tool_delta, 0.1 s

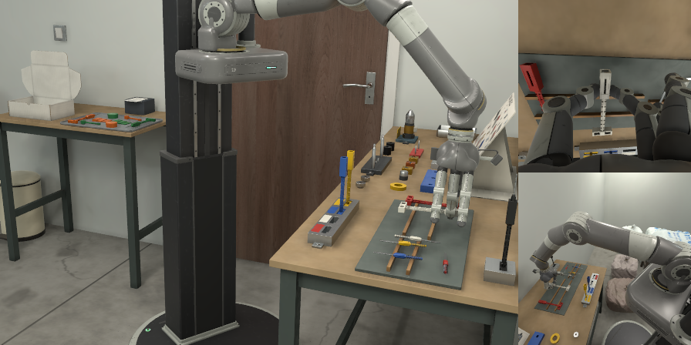R 494 504 1400, -3 100 -8, -37 -9 -92, 10, tips 0 -18 175, 30 107 170, 0 15 177, -30 106 171. Base. Camera 556, 0 28 96, 100 -2 0

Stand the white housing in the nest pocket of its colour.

R500500500500500500490t500522489i500495503m500466481r500494504
